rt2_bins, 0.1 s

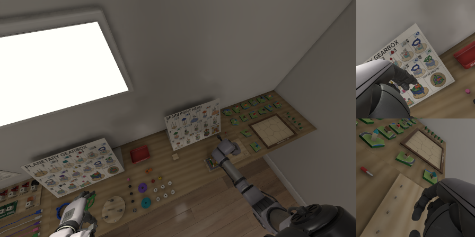R 309 -478 77, 1 6 -100, -18 -98 -6, 5, tips 15 32 109, 22 61 110, 5 44 74, -11 40 66, -27 37 59. L 369 319 271, 0 0 -100, -100 0 0, 96, tips 15 12 123, 26 -105 124, 5 -106 125, -16 -106 122, -40 -102 103. Base. Head -28 58. Camera 221 -32 961, 47 -25 -85, -47 -88 0

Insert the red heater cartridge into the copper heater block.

0 143 124 124 125 128 130 241 128 128 128 128 128 128 128 128 128 128 128 128 128 128 128 128 128 128 128 128 128 0 128 128 128 128 128 128 128 128 128 128 128 128 128 128 128 128 128 128 128 128
